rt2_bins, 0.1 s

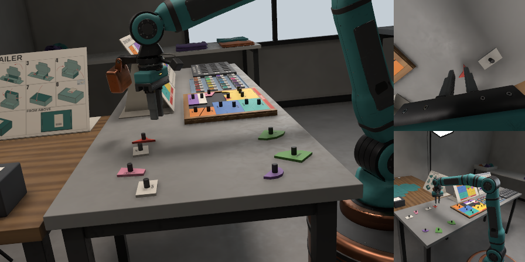R 705 278 77, 0 -1 -100, 14 99 -1, 22. Camera 377 1248 331, 21 -93 -30, -98 -19 -9

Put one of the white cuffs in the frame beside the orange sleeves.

0 132 144 124 128 128 119 204
